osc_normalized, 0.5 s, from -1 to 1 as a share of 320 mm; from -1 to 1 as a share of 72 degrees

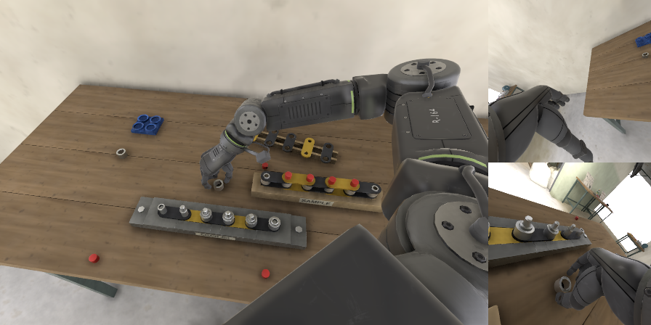R 433 -165 21, 0 0 -100, 17 99 0, 21, tips 13 16 104, 13 63 105, 5 37 62, -9 34 55, -18 33 50. L 476 401 302, 0 0 -100, -100 0 0, 81, tips 13 10 103, 18 -89 104, 3 -90 105, -11 -90 102, -24 -88 86. Base. Head -33 51. Camera 117 -41 522, 52 -34 -78, -54 -84 0

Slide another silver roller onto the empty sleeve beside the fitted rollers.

[0.000, -0.002, -0.004, 0.000, 0.000, 0.000, 0.57, 0.000, 0.010, 0.000, 0.000, -0.012, 0.000, 0.000, 0.000, 0.000, 0.000, 0.000, 0.000, 0.000, 0.000, 0.000, 0.000, 0.000, 0.000, 0.000, 0.000, 0.000, -1.00, 0.000, 0.000, 0.000, 0.000, 0.000, 0.000, 0.000, 0.000, 0.000, 0.000, 0.000, 0.000, 0.000, 0.000, 0.000, 0.000, 0.000, 0.000, 0.000, 0.000]
